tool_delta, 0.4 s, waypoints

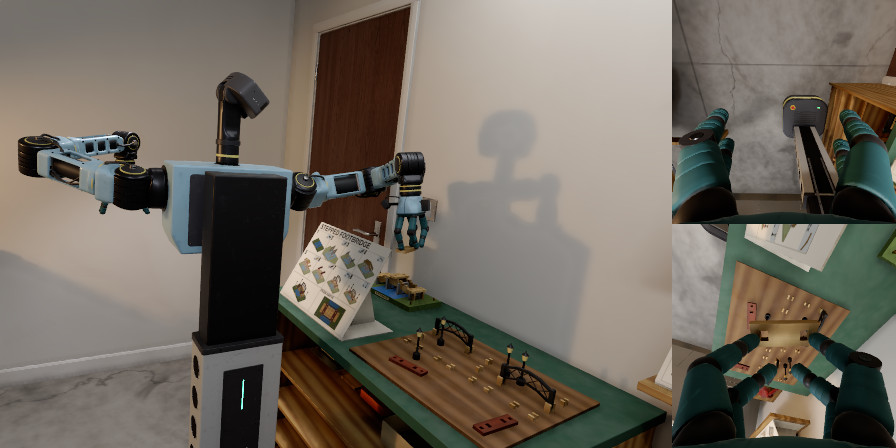R 237 264 1240, 14 98 -10, 56 0 83, 50, tips 18 -33 131, 19 34 131, -19 16 128, -19 -16 128. L -673 287 1495, 0 100 0, 86 0 51, 112, tips 19 66 131, 19 -66 131, -19 -66 131, -19 66 131. Base. Camera 567, 2 18 98, 100 -9 0

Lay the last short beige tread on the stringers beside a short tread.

R560646482502500517485t500511498i500482496m500500500r500501499 L501500500500500500500 B500500500
